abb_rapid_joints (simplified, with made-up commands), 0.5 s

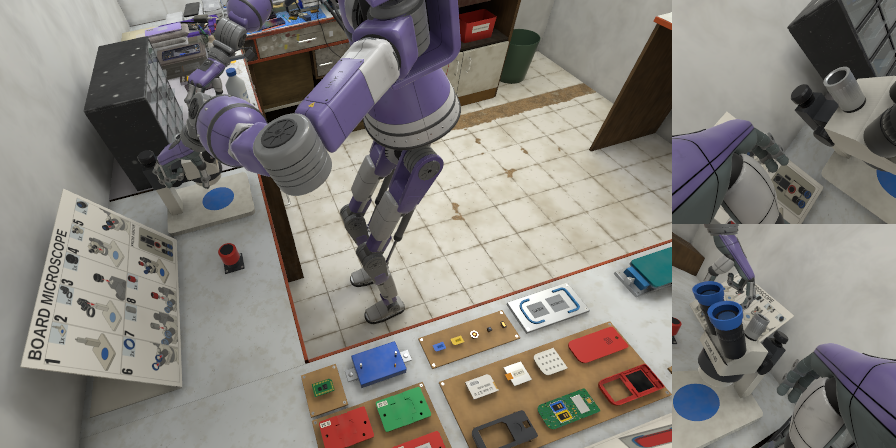R joints 60 79 -73 120 41 -16 31, 439 -221 972, 28 19 -94, 77 54 34, 53, tips 15 13 125, 24 80 126, 6 81 125, -10 40 66. L joints 90 41 -95 110 35 -60 60, 510 78 976, 13 7 -99, -91 40 -9, 72, tips 15 -3 124, 24 -90 125, 6 -90 125, -10 -40 66. Torso joints 508. Base. Camera 317 830 1584, -13 -63 -77, -95 29 -8
T_ROB_R: MoveAbsJ [59.9,78.6,-73.2,119.9,41.5,-16.4,30.9], v10, fine, tool0;
T_ROB_R: g_MoveTo 52.7;
T_ROB_R: Set_thumb [15.0,12.7,124.6];
T_ROB_R: Set_index [23.6,80.4,125.9];
T_ROB_R: Set_middle [6.0,80.5,125.4];
T_ROB_R: Set_ring [-10.0,40.3,66.1];
T_ROB_L: MoveAbsJ [90.4,41.3,-94.9,110.4,34.9,-59.8,59.7], v10, fine, tool0;
T_ROB_L: g_MoveTo 71.8;
T_ROB_L: Set_thumb [15.0,-3.4,124.0];
T_ROB_L: Set_index [23.5,-89.9,125.2];
T_ROB_L: Set_middle [5.9,-90.4,125.0];
T_ROB_L: Set_ring [-9.9,-40.3,65.9];
Set_torso [508.0];
Set_base [0.0,0.0,0.0];

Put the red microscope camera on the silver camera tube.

T_ROB_R: MoveAbsJ [59.9,78.6,-73.2,119.9,41.6,-16.4,30.8], v10, fine, tool0;
T_ROB_R: g_MoveTo 53.1;
T_ROB_R: Set_thumb [14.9,12.9,124.7];
T_ROB_R: Set_index [23.6,81.0,125.8];
T_ROB_R: Set_middle [6.0,80.6,125.4];
T_ROB_R: Set_ring [-10.0,39.7,65.3];
T_ROB_L: MoveAbsJ [81.5,57.4,-99.4,110.8,20.6,-35.4,47.3], v300, fine, tool0;
T_ROB_L: Set_thumb [15.6,-3.4,124.5];
T_ROB_L: Set_index [23.5,-90.1,125.2];
T_ROB_L: Set_middle [5.7,-90.1,125.0];
T_ROB_L: Set_ring [-9.9,-40.3,65.6];
Set_base [0.1,0.0,0.0];
